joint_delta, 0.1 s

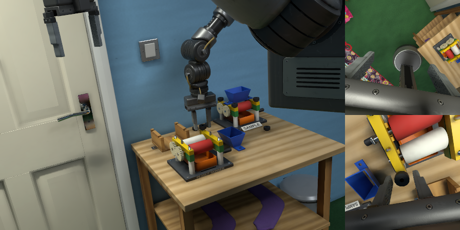R joints 92 28 -130 93 -51 0 -160, 522 -264 124, 0 0 -100, 71 71 0, 42. L joints 136 18 -129 88 -71 44 152, 556 225 518, 0 0 -100, 0 -100 0, 110. Torso joints 879. Base. Camera -55 778 611, 53 -78 -34, -84 -52 -12

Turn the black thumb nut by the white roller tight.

R499501502500499499509477 B500500500
